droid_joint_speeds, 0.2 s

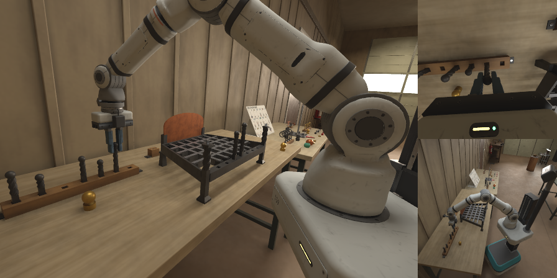R joints 20 47 79 0 54 15, 657 -224 111, -1 0 -100, -57 -82 1, 18. Torso joints 511. Base. Camera 339 382 329, 2 -97 -26, -100 -4 7

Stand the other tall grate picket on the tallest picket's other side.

[0.00, -0.02, 0.00, 0.00, 0.02, 0.00, 1.00, 0.000, 0.000, 0.000, 0.00]
